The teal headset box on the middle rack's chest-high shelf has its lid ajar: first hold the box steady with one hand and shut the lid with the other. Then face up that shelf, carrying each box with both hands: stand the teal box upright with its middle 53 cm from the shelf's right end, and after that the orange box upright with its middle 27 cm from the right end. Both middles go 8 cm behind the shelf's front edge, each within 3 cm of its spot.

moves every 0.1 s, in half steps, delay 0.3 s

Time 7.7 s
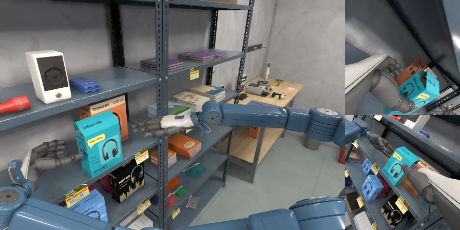C524 R488632453462592506409461515041t579647605i537702641m506718645r475705638l443675621e650592434 L401618421560511579580500440106t521497677i530370678m506370678r482369673l460367653e487661352

R478506498502502506500 L543496547t500496500i500506500m500505500r500505500l500505501
R480504498502502506500e467510481 L537498539t500496500i500506500m500505500r500505500l500508501
R482504497504502506500 L532496530t500496500i500506500m500505500r500505500
R486502497 L524496522t500496500i500506500m500505500r500505500l500505500
R490502497502502504500 L513498509t500496500i500505500m500505500r500505500l500505500
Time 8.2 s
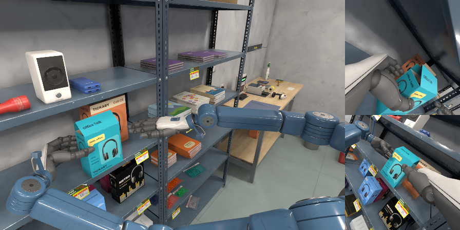C524 R482634454458591507411458516041t579647605i537702641m506718645r475705638l443675621e645595431 L409619434560511579580500440090t522490677i530380678m506378678r482377673l461373655e494665358

R492500497 L506496500t500496500i500505500m500505500r500505500l500505500
R496500496 Lt500496500i500504500m500505500r500505500l500504500
L502496498500498500500t500495500i500505500m500505500r500505500l500504500
Lt500501500i500499500m500505500r500505500l500505500
R506496496500500502500 L504496498500500500500t500501500m500505500r500505500l500505500
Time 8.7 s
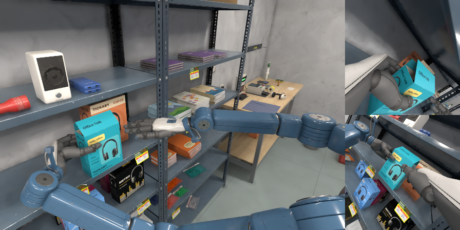C524 R477636454455589509412454516041t579647605i537702641m506718645r475705638l443675621e641596429 L414619439560511579580500440076t522485677i530389678m506386678r483385673l461384655e498667361

Lt500496500i500502500m500501500r500506500l500504500
R504496496 Lt500486499i500507499m500501499r500504500
Lt501477498i500510499m500503499r500501500
Lt501475497i500510499m500504499r500502499
L508496501500502500500t500475497i500511499m500506499l500501500
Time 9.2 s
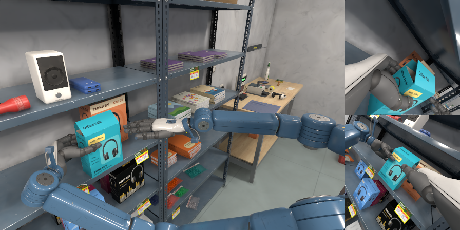C524 R477636454455589509413454516041t579647605i537702641m506718645r475705638l443675621e641596429 L414619439559511580580500440074t521486677i530390678m506392678r482392673l461391655e498667361

L517496507500504500500t500477497i500513499m500507499
L527496516500506500500
R506498496 L532496523500508500500
R516496501 L534496529500508500500
R531492512500502496500 L536496531500506500500
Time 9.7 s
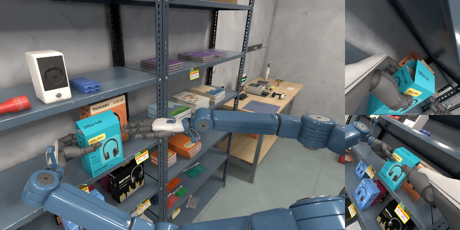C524 R477636454455589509413454516041t579647605i537702641m506718645r475705638l443675621e641596429 L415619439560511579580500439069t522482677i530392678m506391678r482391672l461391655e498667361

R541488517501500492500 L540496533500506500500
R545486521499500492500m503500500 L541496535500506500500
R543488521499500492500m504500499 L539496537
R538490523501502492500m505501499 L537496537
R535490521501502492500e504488502 L534498533500502500500e518500525
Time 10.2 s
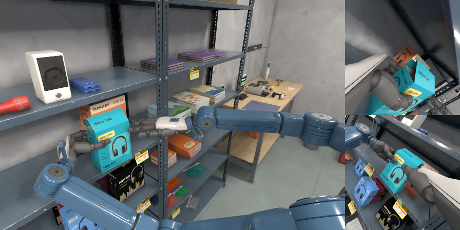C524 R482635458456590509412455518041t579647605i537702641m503717645r475705638l443675621e646595431 L424619448565511575576500435069t522482677i530392678m506392678r482392672l461392655e501668365

R531492518501500492500m506501499e500488500 L532496530
R529492518500500494500 L530496528
R525492514500500494500m506501499 L526496524
R523486512 L521496518
R525476510500500498500
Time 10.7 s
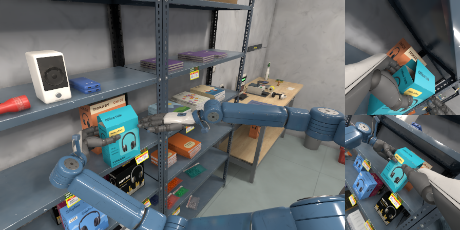C524 R492633465461592509411460521041t579647605i537702641m504718645r475705638l443675621e652591435 L432619457567511574574500433069t522482677i530392678m506392678r482392672l461392655e506670370

R522458502498502502500
R513440489495504508500m500500499
R498434476493506510500m497500500 L504496498500500500500
R478440468491504507500e475472486
R463454465492500503500m498500501e452466476 L502498498
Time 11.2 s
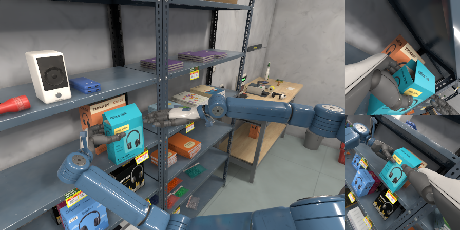C524 R498628469462592509411462524041t579647605i537702641m510718644r475705638l443675621e657589437 L436619461567511574574500433069t522482677i530392678m506392678r482392672l461392655e509671372

R458466469492500501500m499499501e446470472 L500498496
R462474471494500502500 Lt499477497i499512498m500506499l501502500
R472480478496500502500
R483486485496500502500
R497492492
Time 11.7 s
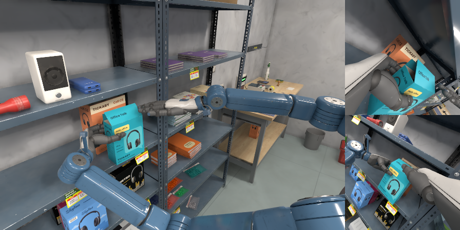C524 R490614462458591502414459530041t579647605i537702641m507718645r475705638l443675621e652580434 L436619461567510574574500433069t522482677i530392678m506392678r482392672l461392655e509671372

hold
hold
hold
R496506502
R491516507
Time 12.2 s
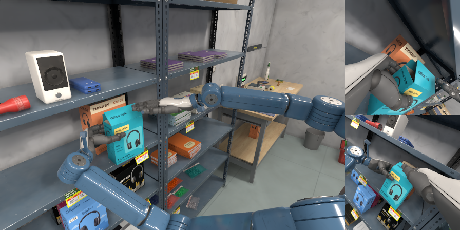C524 R485612459458591500414460531041t579647605i537702641m507717645r475705638l443675621e647579431 L436619461567510574574500433069t522482677i529392678m506392678r482392672l461392655e509671372

R489522509
R489520507
R494518506
R496518506
R498516502
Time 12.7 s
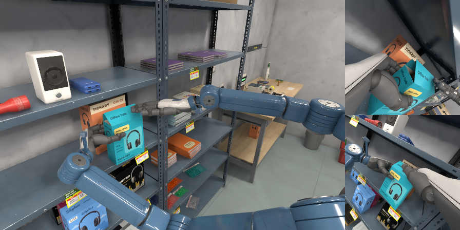C524 R484615461457591500414460531041t579647605i537702641m507717645r475706638l443675621e644582430 L436619461567510574574500433069t522482677i529392678m506392678r482392672l461392655e509671372

R500512500
R502510498
R502512496
R504514496r500499502
R504512496
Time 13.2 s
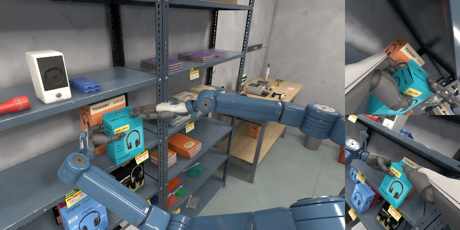C524 R481620463457590500414459531041t579647605i537702641m507717645r475706637l443675621e642586429 L436619461567510574574500433069t522482677i529392678m506392678r482392672l461392655e509671372

Ri500501498r500497504
Ri501502497 Ll499501500
Ri501502496r500495505
Ri501503495m499499502
R502500496i500503494m499498502r499496504
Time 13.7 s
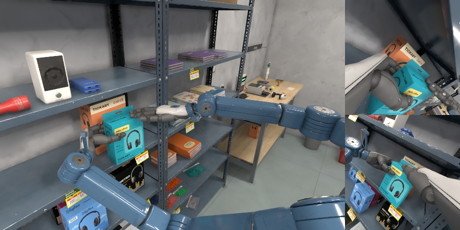C524 R481623463456590501415458531042t579647605i538702640m507719643r475709635l443675621e642588429 L436619461567511574574500433069t521482677i529392678m506392678r482392672l461392655e509671372

R504482496496500496500r499495506e479490486
R506464494490502497500m499499501
R513460491476506504500i500501500r500496505e498492496
R517470483463510511500i500499503r500501499e510498507
R521478484455512515500i500499502m501500500r500502497e519510511
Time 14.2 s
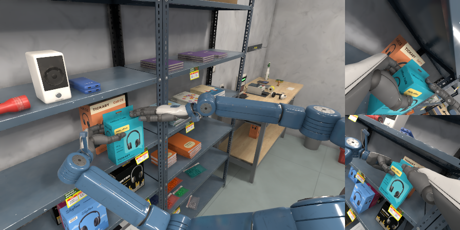C524 R481622463456590500415458531042t579647605i538704637m506717645r475707637l443675621e642587429 L436619461567511574574501433069t521482677i529392678m506392678r482392672l460392655e509671372

R523480482451512514500i500499501r500502497
R523486482451512512500
R519482481451512512500
R516486479451510512500e512526507 Ll501502500e496496502
R514488479451508510500e510522505
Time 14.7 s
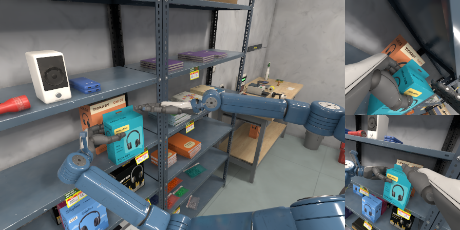C524 R484615458447581476422464551042t579647605i538704637m506718645r474705639l443675621e649586433 L436619461567510574574501433069t521482677i529392678m506392678r482392672l460392655e509671372

R511488481455506509500e502530502 Le498496504
R509490483461504509500e496540500
R507494483467504508500
R505494486473502506500
R497496484486500505500
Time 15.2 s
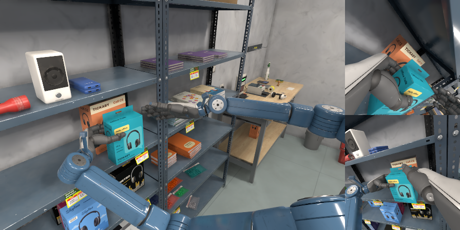C524 R487610453436557450431484570042t579647605i538704637m506718645r474705638l443675621e656590436 L436619461567510574574500433069t521482677i529392678m506392678r482392672l461392655e509670372

R488500479
R486498477500498502500
R489498481
R495490488502498502500e479502490 L504490498
R499482490e483496491 L504482498
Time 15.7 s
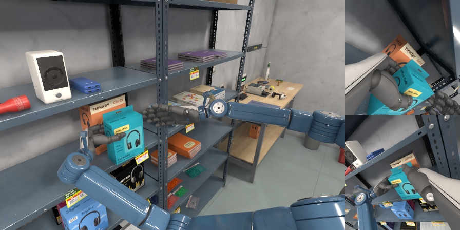C524 R486609448432543441432495574042t579647605i538704637m506718645r474705638l443675621e656596436 L436619461567511574574500433069t521482677i529392678m506392678r482392672l461392655e509671372

R501474492m502497503e483494491 L506472498
R503472490m502497504e481490491 L506468498e492490505
R503480490m502496504 L506478498e490492503
Rm503496505 L506486498
Rm503496505
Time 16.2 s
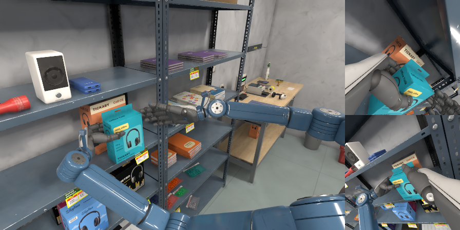C524 R484607447431542441433494574043t579647605i538704637m505720642r475705638l443675621e655592436 L435617461567510574574500433069t521482677i529392678m505392678r482392672l461392655e508669372

hold
R501496490m504496505 L504494498
R497498484m504495505 L499492490
R492498475502494502500 L493490481
R486498469502492504500 L486490473500500504500
R483500465502492504500 L482488469502498506500
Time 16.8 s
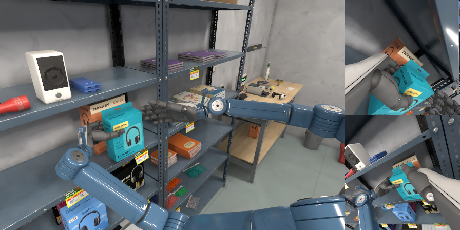C524 R484605447431542441433494574043t579647605i538704637m505719644r475705638l443675621e655589436 L435615461567511574574500433069t521482677i529392678m505392678r482392672l461392655e507669372

R481502460502492502500 L481486464502498506500
R481500456500490502500 L479484460501498508500t499476497r501502500l499502500
R482500452500490504500m502496505 L479482454501498512500
R482500448502490504500 L480480452501496516500
R484502447502490502500 L482476450503496518500
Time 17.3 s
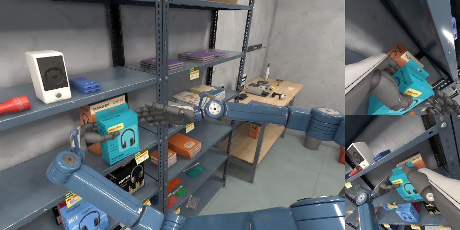C524 R479605441432541440431492572042t579647605i538704637m507718644r475705638l443675621e652592435 L430613454566512574574503433069t521482677i529392678m505392678r482392672l461392655e503667369

R486502447502490502500 L484476449502498520500
R488504447502490502500e467532479 L486476447502498522500
R490506447500488502500e467530479 L488476447504496524500
R492508445500488502500e469536480 L492476445504496526500
R494510445502490502500 L494478447504496526500
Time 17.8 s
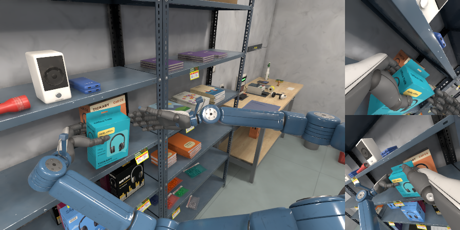C524 R475606430433539437428490569042t579647605i538704637m506718644r475705638l443675621e648596432 L423610442562520576575514435069t520482677i529392678m505392678r483391673l460392655e497665362

R494512447502490500500 L498482450504496528500
R496518450500490500500 L500488452506498529500t501476497m501506498r500502500
R498524452500490500500 L501494454506498527500
R497528456502490500500 L503500458504498526500
R497532460502490500500 L505506462504498524500
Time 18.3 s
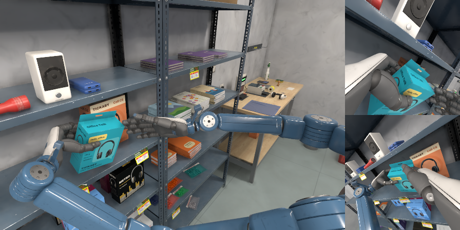C524 R472610419436538433425488565042t579647605i538704637m506718645r475705638l443675621e645598431 L419607428553532578571533438069t520482677i529392678m505392678r483391673l460392655e493665355

R499532464 L507510466504498520500
R500530468 L508510473505498516500
R500524472502494500500m502496504 L507508481503498514500
L507504488
R501502486
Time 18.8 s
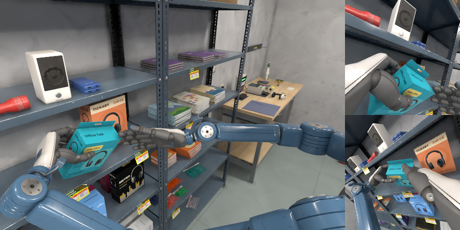C524 R471618410439538430422488562042t579647605i538704637m506718645r475705638l443675621e643605429 L418609417543541581563551441069t520482677i529392678m506392678r483391673l460392655e494668350

L504496498502500500500
Lt502476497m500506499r499503500l501503500
R503496490m502497504 L502496500
L492496499500500494500
R505496492 L478496498499500488500
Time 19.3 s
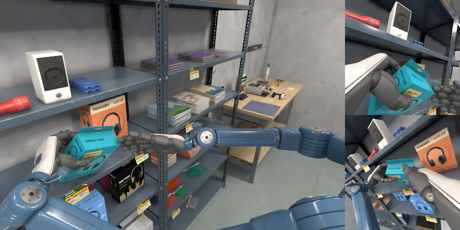C524 R470622407439538430422488561042t579647605i538704637m506717645r475705638l443675621e643608428 L418611414540543581560555442069t520482677i529392678m506392678r483391673l460392655e495670349

R518494505 L466496495499498482500
R532490525502498500500m501499501e515506507 L456496493500498480500e476470502
R540480551504504498500m499502497e525486516 L452498492498498478500e470466500
R539468567506508496500m498503496e521472518 L448498494496498476500
R534460577506510496500e521468514 L444502492496498474500
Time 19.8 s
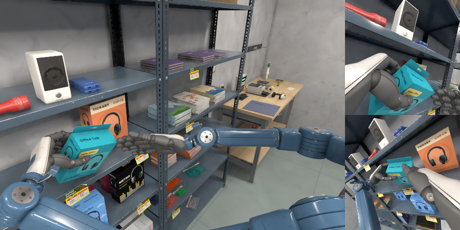C524 R471622407440538429421488560041t579647605i538704637m508715649r475705638l443675621e643609428 L413611414544539581564550441069t522482677i529392678m506392678r482392673l461393655e492667349

R530456581508512497500 L441504489498498472500
R530456582508512497500 L439508489498496472500
R530460579508512497500 L440512491496496472500
R528462574508512499500 L446512492496496474500
R525464566506510498500e504478502 L450512492498496474500
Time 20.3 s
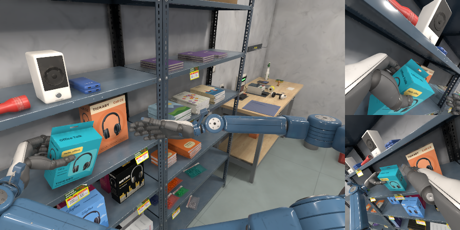C524 R480614427436543436426486566042t579647605i538704637m506717645r475705638l443675621e653598435 L398612413553529580573531440069t522482677i529392678m506392678r482392673l461393655e484657347

R522470556506508498500 L454514493498496476500t499476497i501512498r501503499l499501500
R518474548506508498500 L459514491498498478500
R515480535504506498500 L467514491497498482500
R512484525502504498500 L474508494497498486500
R507490511 L488502495
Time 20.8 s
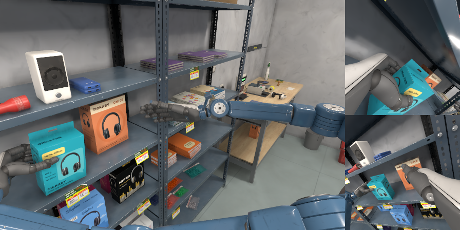C524 R486605447431548446432484572042t579647605i538704637m506717645r475705638l443675621e658588437 L383616412558516580579510440069t522482677i529392678m506392678r482392673l461393655e476645343

hold
R504496496
L504496498500498500500
hold
Lt499482498i500509498m500504499r500501500l500502500
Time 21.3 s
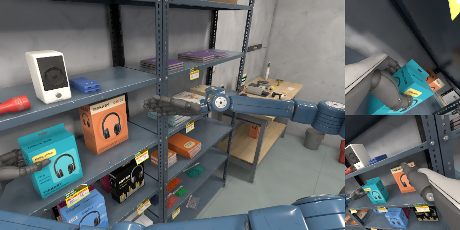C524 R487603454430550449434483574042t579647605i538704637m506717645r475705638l443675621e659586438 L377619411560510579580500440069t522482677i530392678m506392678r483392673l460393655e472639340

Lt500494500i500503500m500501500l500501500
Lt500501500i500499500m500499500r500499500l500499500
hold
Li500499500m500499500r500499500l500498500
Lt500499500i500499500m500499500r500499500
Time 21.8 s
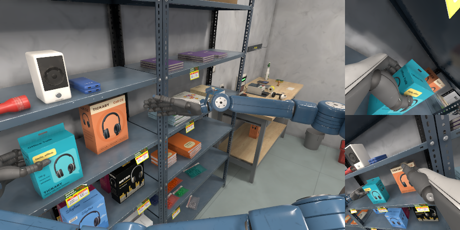C524 R488603454430550449434483574042t579647605i538704637m506717645r475705638l443675621e659586438 L377619411559511580580500440071t522484677i530392678m506392678r482392673l460393655e472640340

Lt500502500i500497500m500497500r500497500l500497500
Lt500505500i500491500m500492500r500491500l500492500
Lt500508500i500489500m500489500r500488500l500488500
Lt500511500i500488500m500488500r500487500l500485500
Lt500509500i500490500m500489500r500488500l501488499
Lt500508500i500490500m500489500r500489500l501491497
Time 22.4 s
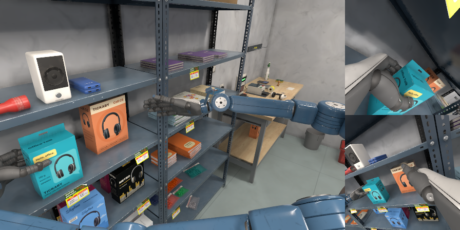C524 R487603454430550449434483574042t579647605i538704637m506717645r475705638l443675621e659586438 L377619411559511580580500440083t522489677i530384678m506385678r482385673l460385655e472640340

Lt500508500i500490500m500489500r500490500l500491496
Lt500509500i500489500m500489500r500490500l499490496
Lt500510500i500492500m500490500r500490500l500492497
Lt500509499i500490500m500490500r500490500l500492496
Lt500507499i500494500m500490500r500491500l500493496
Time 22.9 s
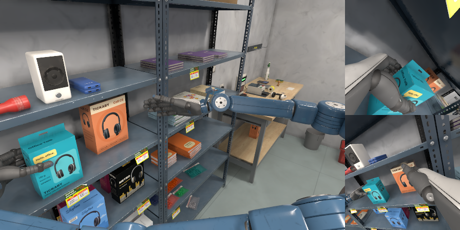C524 R488603454430550449434483574042t579647605i538704637m506717645r475705638l443675621e659586438 L377619411559511580580500440117t521504677i530366678m506366678r482365673l461365652e472640340

Li500496500r500493500
Li500497499
hold
hold
L502494496
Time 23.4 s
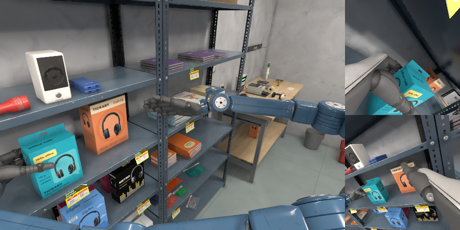C524 R488603454430550449434483574042t579647605i538704637m506717645r475705638l443675621e659586438 L377619411559511580580500440136t521516675i530355678m506351678r482351673l461356648e472640340

L500494494
L491496481
L479496464
L462494443
L457494431500498500500
L485494437500496500500
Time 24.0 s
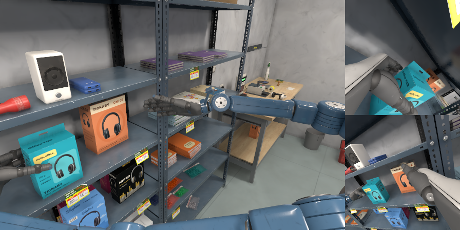C524 R488603454430550449434483574042t579647605i538704637m506717645r475705638l443675621e659586438 L375619409559510580580500440136t521516675i530355678m506351678r482350673l461356648e471638339

L524496454498492502500
R506498498 L543498465498492502500
L547496465500494500500
L551494460502492500500
L558496454502488500500
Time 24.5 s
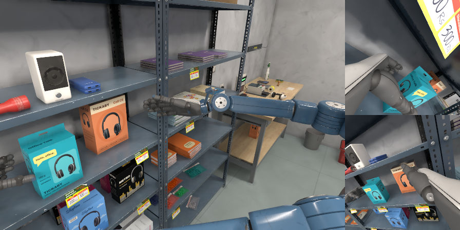C524 R487603454430550449434483574042t579647605i538704637m506717645r475705638l443675621e660586438 L371619394556511582583500444136t521516675i530355678m506351678r482350673l461356648e468634331

L562496453500484500500
L573494459500484498500
L589492467502484496500
L600490483504484496500
L606488510502482496500
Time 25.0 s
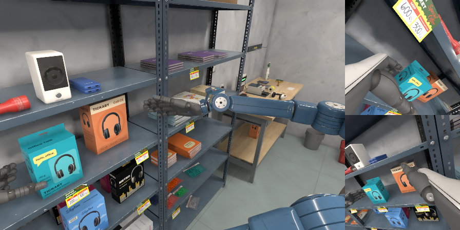C524 R487603454430550449434483573042t579647605i538704637m506717645r475705638l443675621e659587438 L384618383543511590590500457136t521516675i530355678m506351678r482350673l461356648e481657334

L606488536502484496500
L598490560504488496500
L587490573506490496500
L580490582506492496500e573532568
L574490586504496498500e569524565
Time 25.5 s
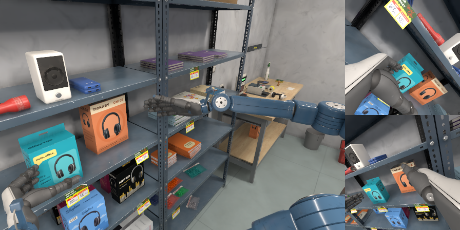C524 R488603454430550449434483573042t579647605i538704637m506717645r475705638l443675621e659587438 L406616383526509596597497474136t521516675i530355678m506351678r482350673l461356648e502677344

L570490588506496498500e568518561
L566488587506496496500e570512559
L563490589506498496500e572508560
L557488593508496497500
L549490596510494497500
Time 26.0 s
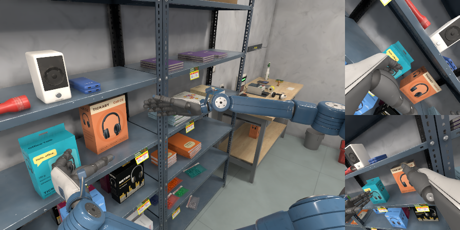C524 R488603454430550449434483574042t579647605i538704637m506717645r475705638l443675621e659587438 L427614408516505599599495484136t521516675i530355678m506351678r482350673l461356648e522686361

L537490599510494499500
L514490601510490499500
L490492600510488501500e551474564
L467492594508486503500
L447494586504486502500
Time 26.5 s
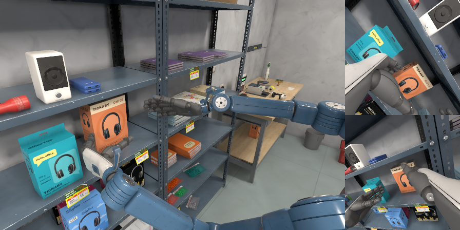C524 R488603454430550449434483574042t579647605i538704637m506717645r475705638l443675621e659587437 L439611435511497599599493488136t521516675i530355678m506351678r482350673l461356648e542687377

L436496575500488504500
L435496565498492506500
L440496554498494504500
L449496542498494504500
L459498533496496504500
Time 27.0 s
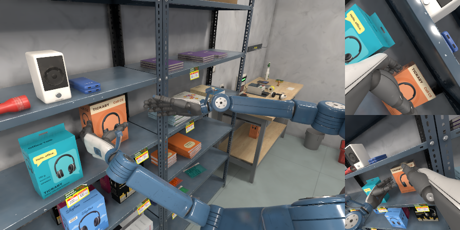C524 R488603454430550449434483574042t579647605i538704637m506717645r475705638l443675621e659586437 L426610460502494600600497497136t521516675i530354678m506351678r482350673l461356648e546679390

L472498522
L485496507
hold
hold
hold
